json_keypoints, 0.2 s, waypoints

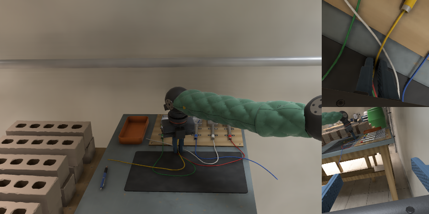R 474 -50 931, 56 83 -7, 83 -56 -3, 110. L 754 738 837, 17 -7 -98, -40 -92 0, 9. Camera -309 1452 1544, 79 -48 -39, -54 -84 -5
{"right": {"points": [407.1, -149.6, 939.4, 419.9, -14.0, 932.4, 527.7, -86.6, 929.0]}, "left": {"points": [733.7, 746.7, 954.7, 747.8, 724.4, 836.7, 759.4, 751.3, 836.7]}}

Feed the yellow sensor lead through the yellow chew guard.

{"right": {"points": [406.9, -149.5, 939.4, 419.9, -13.8, 932.4, 527.5, -86.6, 929.1]}, "left": {"points": [733.5, 747.2, 954.4, 749.4, 729.0, 836.4, 757.5, 747.6, 836.4]}}
